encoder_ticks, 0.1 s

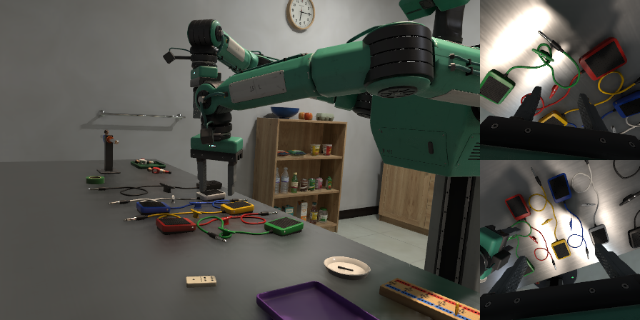R joints 104 34 -92 82 -79 97 -131, 665 -197 268, 0 0 -100, 0 -100 0, 110. L joints 94 8 -103 68 107 -76 109, 660 -42 102, -9 -13 -99, 78 -62 1, 60. Torso joints 591. Camera 898 759 277, -34 -93 -13, -94 34 5
3230,2437,997,2986,1144,3150,554,110,3118,2142,873,2827,3263,1185,3284,60,591

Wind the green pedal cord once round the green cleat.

3230,2436,997,2985,1144,3150,553,110,3176,2113,839,2839,3245,1153,3327,60,590
